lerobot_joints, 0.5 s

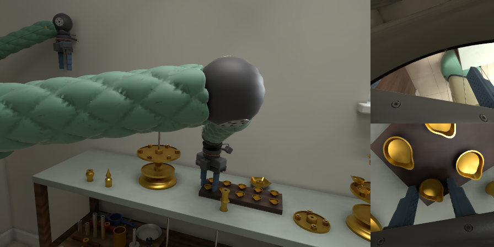R joints 106 42 -125 96 -80 65 43, 824 -262 39, 0 0 -100, 9 -100 0, 44. L joints 125 80 -95 115 -71 114 -142, 562 521 430, 0 0 -100, 0 -100 0, 110. Torso joints 609. Base. Camera 150 -852 500, 65 72 -24, 75 -66 6
{"right_j1.pos": 105.9, "right_j2.pos": 41.8, "right_j3.pos": -124.5, "right_j4.pos": 95.8, "right_j5.pos": -80.0, "right_j6.pos": 65.2, "right_j7.pos": 43.3, "right_grip.pos": 40, "left_j1.pos": 125.5, "left_j2.pos": 80.4, "left_j3.pos": -95.2, "left_j4.pos": 114.8, "left_j5.pos": -71.4, "left_j6.pos": 114.0, "left_j7.pos": -141.9, "left_grip.pos": 100, "t1.pos": 608.8, "forward.pos": 0.0, "left.pos": 0.0, "turn_left.pos": 0.0}

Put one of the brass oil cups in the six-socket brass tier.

{"right_j1.pos": 105.6, "right_j2.pos": 41.7, "right_j3.pos": -124.5, "right_j4.pos": 95.6, "right_j5.pos": -80.1, "right_j6.pos": 65.0, "right_j7.pos": 43.3, "right_grip.pos": 3, "left_j1.pos": 125.5, "left_j2.pos": 80.4, "left_j3.pos": -95.2, "left_j4.pos": 114.9, "left_j5.pos": -71.4, "left_j6.pos": 114.0, "left_j7.pos": -141.9, "left_grip.pos": 100, "t1.pos": 608.8, "forward.pos": -0.2, "left.pos": -0.1, "turn_left.pos": 0.0}
